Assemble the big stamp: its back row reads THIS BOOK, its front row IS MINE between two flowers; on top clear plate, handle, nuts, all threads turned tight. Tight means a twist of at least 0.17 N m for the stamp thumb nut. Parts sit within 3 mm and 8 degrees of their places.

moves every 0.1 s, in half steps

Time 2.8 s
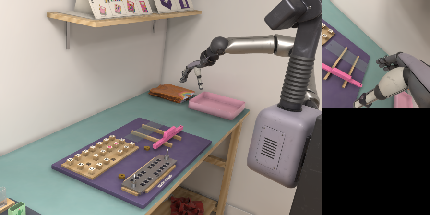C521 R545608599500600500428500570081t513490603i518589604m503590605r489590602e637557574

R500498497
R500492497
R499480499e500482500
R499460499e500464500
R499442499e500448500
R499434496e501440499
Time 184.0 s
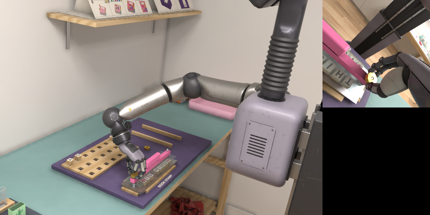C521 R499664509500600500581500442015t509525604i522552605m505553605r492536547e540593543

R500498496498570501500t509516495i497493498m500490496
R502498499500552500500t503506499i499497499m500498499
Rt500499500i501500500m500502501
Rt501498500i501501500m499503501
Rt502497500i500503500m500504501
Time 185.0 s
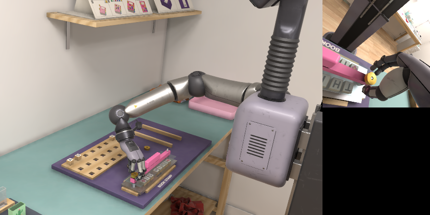C521 R499663509501600500562500422033t512516604i521562605m505562606r492534551e545593549

Rr500500504
hold
R501498497
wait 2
R502468499t501499500i500501500m500501500
R501440506500496500500
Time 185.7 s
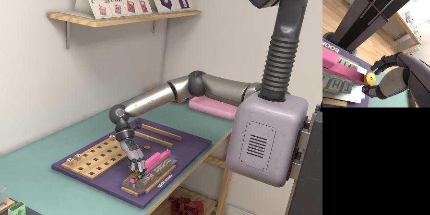C521 R499662509500600500562500422034t512516605i520563605m505563606r492534555e545592549

R506428542501476502500
R512440582500450500500
R516462620500428500500
R518480642500414500500
R519490651500408500500
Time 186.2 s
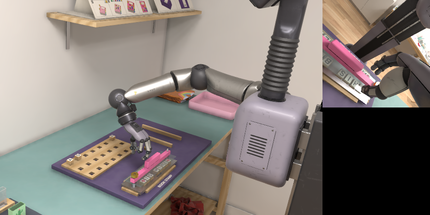C521 R501653527499600500587501450035t513515605i520563605m505563606r492534555e547587551

R520496654502406499500
R520498654502406499500e507478505
R520498654502406499500e512474510
R521496656502406499500
R521498656504406498500
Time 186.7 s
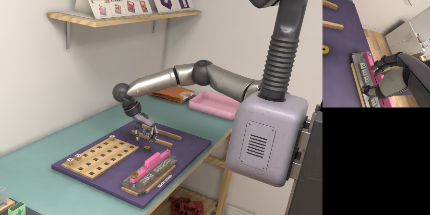C521 R504652557499600499600501510035t513515605i520563605m505563606r492534555e549583553

R520508654504406498500
R520524645502412499500
R516558616502428499500
R512588582502450499500
R508602545502470499500
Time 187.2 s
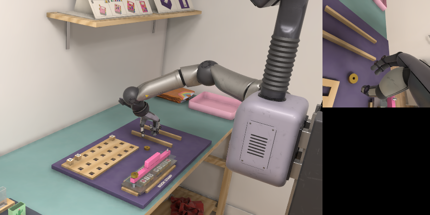C521 R507659580500600499584500554035t513515605i520563605m505563606r492534555e554584557

R504594520
R501564506
R500534500
hold
hold
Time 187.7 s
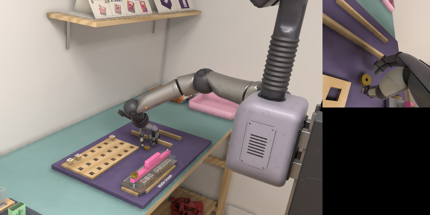C521 R507672583500600500581500559035t513515605i520563605m505563606r492534555e552591555

hold
hold
R499510498t500501499i500499500m500499499
R498520496t500503499i500497500m500497499
R498526496t500506499i500498500
R498522496t500503500i500497500m500497500
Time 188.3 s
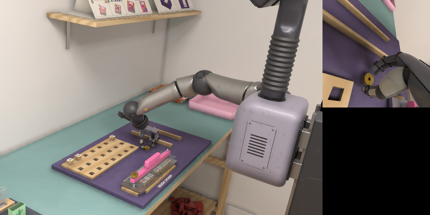C521 R507674583500600500581500559030t513518604i520561605m505561605r492534555e552593555

R501514497t500510500i500490500m500490500
Rt500501500i500498500m500499500
Rt500506499i499496499m500497499r500500498
Rt500501500i499499500m500499500r500500501
Rt500505499i499496499m500496499r500500499
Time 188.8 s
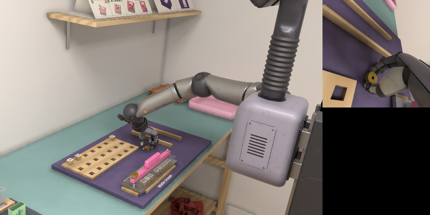C521 R507676583500600500581500559020t513523604i520556605m505556605r492534555e551594554

Rt500506498i500495499m500496499r500500498
hold
Rt500507498r500500498
Rr500500498
R499496498t501506499r500500498
R499484498r500500498
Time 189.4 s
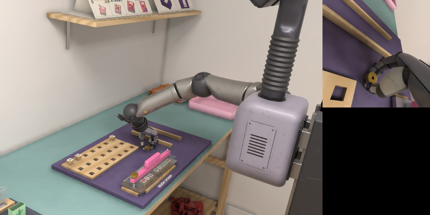C521 R507676583500600500581500559019t512524604i520555605m505555605r492534551e551594554

R499468498
R501440497r500500498
R502418495501494502500
R514408484500470500500
R526412468500440500500r500501499
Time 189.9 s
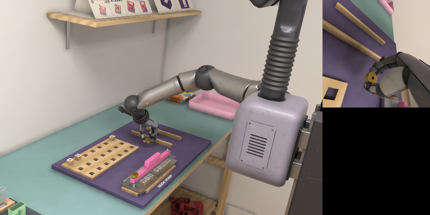C521 R507666583500600500578500562019t513524604i520555605m505555605r492534549e555587557

R539436454500412500500
R547462443500396500500t501508498i499495499m500496499r500501499
R551482439500388500500t501509498e604458538
R552494436500384500500t501510498m500495499r500501499
R550498435500382500500i499494499
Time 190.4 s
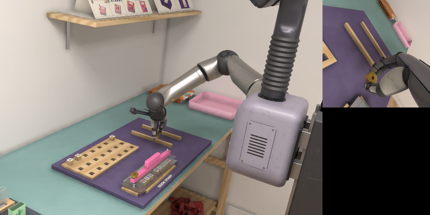C521 R516658574500600500524500597018t513524604i520555605m505555605r492535548e573574565

R550498435499382498500
R546500437499388498500
R544502443499396498500e618514514
R536506452498414501500e604524508
R526510464498436501500e582526504
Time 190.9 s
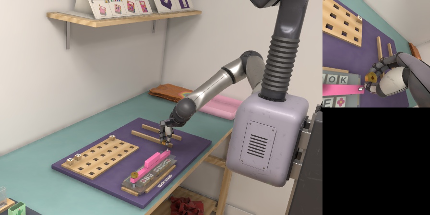C521 R525658563500600500453500588018t513524604i520554606m505555605r492536547e595574569

R515508476498460501500
R507506487500480500500t501509498i499495499
Rt501507498i499496499m500497499
hold
hold
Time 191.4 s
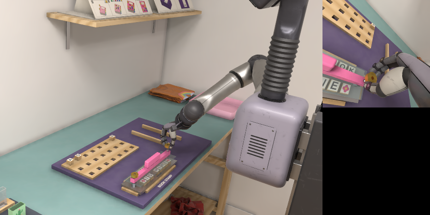C521 R527660560500600500438500579018t513524604i520554606m505555605r492536547e601577569

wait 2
R502500499
R502502499
R502504499
R502506499
R500508500
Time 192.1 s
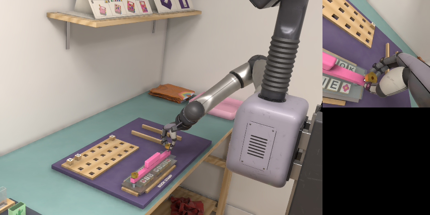C521 R527660561500600500438500579018t513524604i520554606m505555605r492536547e601577569

R500510500
R499512498
R499514498
hold
hold
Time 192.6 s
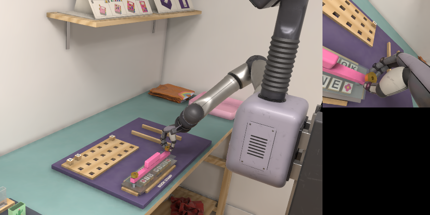C521 R527663561500600500438500579018t513523604i520554606m505554605r492536547e599577569

hold
hold
R501502497500532500500
R501500497500566500500t500509498m500496499
R499500498500598500500t500510497i499494498m500496498
R499500498500614500500
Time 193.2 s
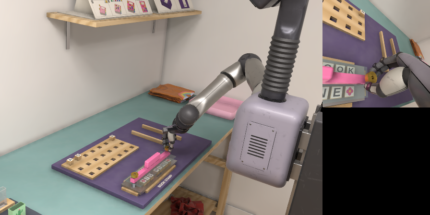C521 R527663561500600499468501595017t512524604i520554605m505554605r492536547e592576569

R499500498502626499500e393508486
R499500498502632499500m500497499
R500500496502640499500t503511498
R500500496502646499500
R500498496500652500500
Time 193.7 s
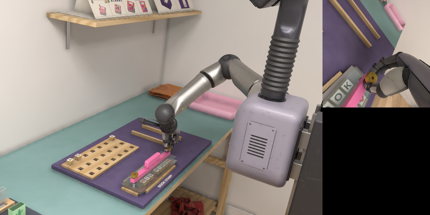C521 R527663561499600500555500584017t511524604i520554605m505553604r492536547e573578566

R499498498500654500500
R499500498500656500500
R499500498499656498500
R501500497499656498500e502538504
R501498497500656500500
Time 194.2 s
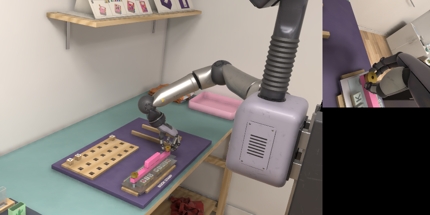C521 R527663561500600500600500505017t512524604i520554605m505554605r492536547e567584564

R501498497500656500500t504510497
R501498497500656500500
R502500499500656500500
R502500499500656500500
R502498499500656500500
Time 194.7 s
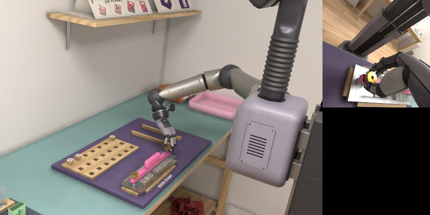C521 R527663561500600501546501411017t513524604i520554605m505553604r492536547e577588568

R502498499500654500500
R502498499498650501500
R502498499498640501500t502508498i499496499m500498499
R501498497498608501500t501503500i500499500m500499500
R501498497499568503500t500499500i500501500m500501500
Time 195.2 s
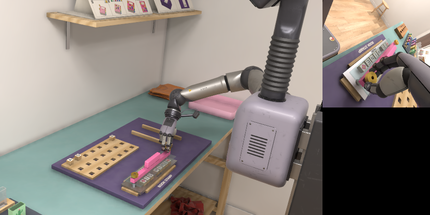C521 R527663561501600500463501407018t512523604i520554605m505554605r492536547e598588570

R501498497499504503500t501497500i500502500m500502500
R501496497501448502500t501497500i500503500m500503500
R501496497501398502500t501496500i500505500m500504500
R498494496500370500500t500496500i500506500m500506500r500499504e396504496
R499494498500354500500
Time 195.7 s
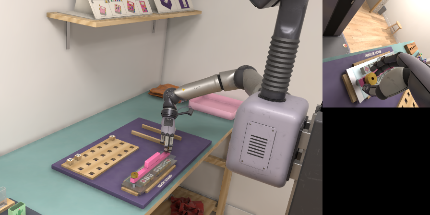C521 R527663561500600500491500400028t512519604i520559605m505559605r492536548e591588570

R499494498500348500500r500499505
R499494498500346500500r500499504
R499496498500346500500r500499504
R499496498502344499500
R499498498502344499500
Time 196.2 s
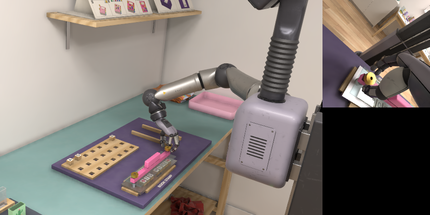C521 R527662561499600500586501449032t512517604i520562605m505562605r492534555e573587566

R499498498502344499500
R499498498502346499500
R501498497502346499500e496476497
R501496497502346499500
R501496497502346499500
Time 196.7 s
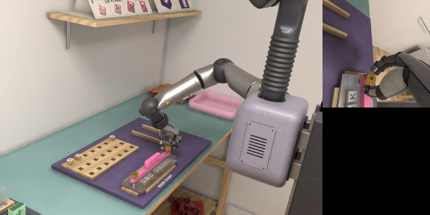C521 R527662561499600500587501549032t512517604i520562605m505562605r492534555e569582564

R501498497502346499500
R498498496500350500500
R500498496500354500500e573480518
R500498496500360500500
R500500496502364499500t500502500i500498500m500498500
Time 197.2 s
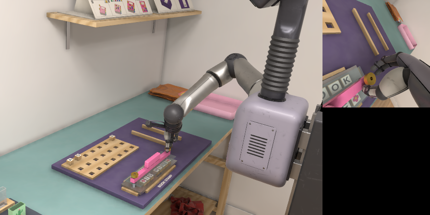C521 R527662561500600499507501600032t512517604i520562605m505562605r492534555e579577567

R500500496502372499500t501504500m500499500
R500502496502380499500t500503500i500497500m500498500e609508510
R500502496500404500500t500510500i500490500m500490500
R500502496501430502500t500504500i500495500
R500500496501460502500t500504500i500494500m500496500
